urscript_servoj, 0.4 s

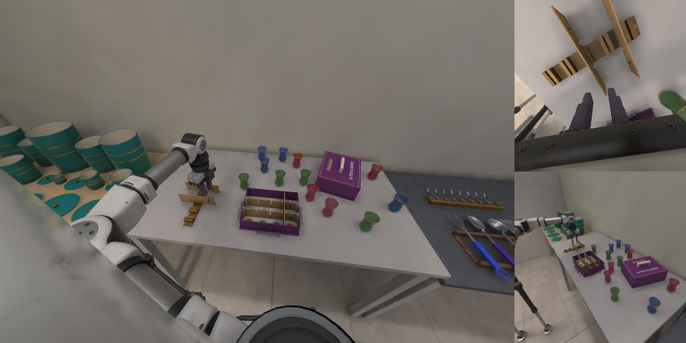R joints -98 94 92 87 86 89 -84, 571 464 102, 0 -1 -100, 100 9 -1, 26. Torso joints 629. Base. Camera 244 41 629, 66 37 -65, 49 -87 0
servoj([-1.7079, 1.6337, 1.5975, 1.5146, 1.5014, 1.5534, -1.4689])
rq_move(195)
set_torso([0.629])
set_base([0.000, 0.000, 0.0000])

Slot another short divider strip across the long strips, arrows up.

servoj([-1.7096, 1.6357, 1.6065, 1.3352, 1.4982, 1.5519, -1.5504])
